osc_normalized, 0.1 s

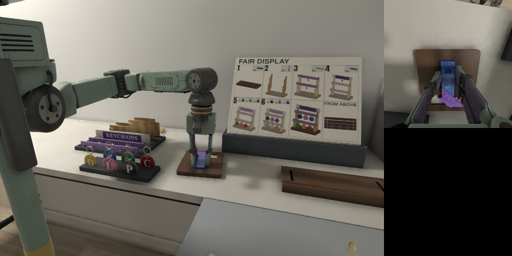R 524 -302 834, 0 1 -100, -23 97 1, 28. Base. Camera -95 -554 1148, 87 40 -30, 41 -91 -1

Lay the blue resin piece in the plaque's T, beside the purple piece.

[0.000, 0.000, 0.000, 0.000, 0.000, 0.000, 0.62, 0.000, 0.000, 0.000]
